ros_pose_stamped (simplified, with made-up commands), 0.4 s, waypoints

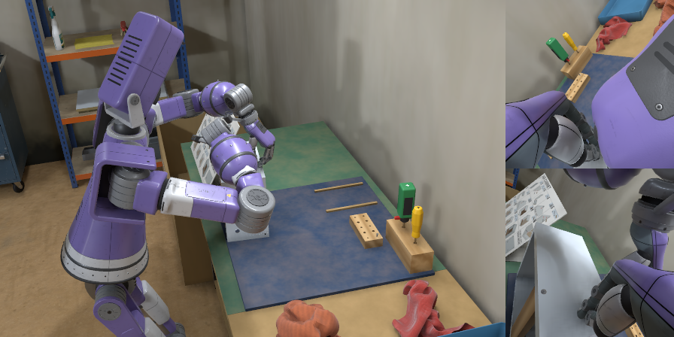R 346 107 1106, 4 5 -100, 68 73 6, 0, tips 14 49 118, 24 47 125, 3 48 125, -12 50 122. L 413 147 1106, -21 13 -97, -84 49 24, 0, tips 15 -40 125, 21 -56 126, 4 -53 126, -13 -53 122. Base. Camera 117 -1457 1999, 15 86 -49, 98 -21 -6
right_pose: {position: {x: 0.3455, y: 0.1070, z: 1.1058}, orientation: {x: 0.369, y: 0.929, z: 0.030, w: 0.011}}
right_gripper: {position: 0.0000}
right_thumb: {thumb_x: 0.0141, thumb_y: 0.0492, thumb_z: 0.1185}
right_index: {index_x: 0.0237, index_y: 0.0471, index_z: 0.1247}
right_middle: {middle_x: 0.0034, middle_y: 0.0481, middle_z: 0.1246}
right_ring: {ring_x: -0.0121, ring_y: 0.0504, ring_z: 0.1216}
left_pose: {position: {x: 0.4133, y: 0.1470, z: 1.1057}, orientation: {x: 0.494, y: -0.861, z: -0.107, w: 0.059}}
left_gripper: {position: 0.0000}
left_thumb: {thumb_x: 0.0150, thumb_y: -0.0400, thumb_z: 0.1250}
left_index: {index_x: 0.0205, index_y: -0.0558, index_z: 0.1260}
left_middle: {middle_x: 0.0043, middle_y: -0.0533, middle_z: 0.1259}
left_ring: {ring_x: -0.0129, ring_y: -0.0525, ring_z: 0.1219}
base: {forward: 0.0000, left: 0.0000, turn_left: 0.000}

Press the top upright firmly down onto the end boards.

right_pose: {position: {x: 0.3453, y: 0.1844, z: 1.1184}, orientation: {x: 0.295, y: 0.954, z: 0.053, w: 0.013}}
right_thumb: {thumb_x: 0.0101, thumb_y: 0.0424, thumb_z: 0.1197}
right_index: {index_x: 0.0267, index_y: 0.0514, index_z: 0.1264}
right_middle: {middle_x: 0.0025, middle_y: 0.0504, middle_z: 0.1257}
right_ring: {ring_x: -0.0122, ring_y: 0.0514, ring_z: 0.1217}
left_pose: {position: {x: 0.4171, y: 0.2145, z: 1.1180}, orientation: {x: 0.400, y: -0.911, z: -0.093, w: 0.047}}
left_thumb: {thumb_x: 0.0180, thumb_y: -0.0680, thumb_z: 0.1128}
left_index: {index_x: 0.0198, index_y: -0.0379, index_z: 0.1186}
left_middle: {middle_x: 0.0043, middle_y: -0.0432, middle_z: 0.1216}
left_ring: {ring_x: -0.0128, ring_y: -0.0512, ring_z: 0.1218}
base: {forward: -0.0001, left: -0.0001, turn_left: 0.000}
